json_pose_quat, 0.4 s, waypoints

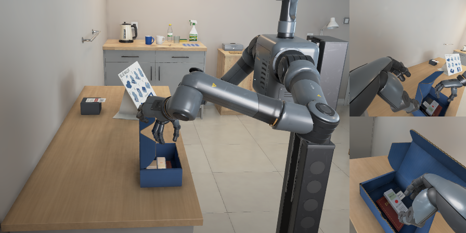R 487 28 938, -7 14 -99, 89 46 0, 42, tips 17 19 123, 26 76 125, 6 78 125, -15 78 121. L 512 333 1151, -12 -74 -66, -93 32 -19, 59, tips 17 -8 124, 27 -85 125, 6 -83 125, -16 -83 121. Base. Camera 482 1375 1519, -1 -94 -34, -100 0 3
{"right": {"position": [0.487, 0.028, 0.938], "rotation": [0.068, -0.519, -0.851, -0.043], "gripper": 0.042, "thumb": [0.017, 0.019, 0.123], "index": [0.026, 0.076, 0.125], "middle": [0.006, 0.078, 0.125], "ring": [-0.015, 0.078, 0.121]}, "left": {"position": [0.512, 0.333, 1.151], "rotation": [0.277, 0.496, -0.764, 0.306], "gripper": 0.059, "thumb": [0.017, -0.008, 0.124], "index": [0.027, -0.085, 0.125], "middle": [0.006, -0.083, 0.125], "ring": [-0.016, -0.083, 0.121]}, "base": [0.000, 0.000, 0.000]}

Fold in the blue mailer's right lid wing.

{"right": {"position": [0.489, -0.070, 0.955], "rotation": [0.161, -0.477, -0.859, -0.091], "gripper": 0.044, "thumb": [0.017, 0.017, 0.123], "index": [0.026, 0.077, 0.125], "middle": [0.006, 0.078, 0.124], "ring": [-0.016, 0.078, 0.121]}, "left": {"position": [0.546, 0.287, 1.073], "rotation": [0.324, 0.505, -0.746, 0.290], "gripper": 0.050, "thumb": [0.017, -0.012, 0.124], "index": [0.027, -0.079, 0.125], "middle": [0.006, -0.080, 0.125], "ring": [-0.016, -0.078, 0.121]}}
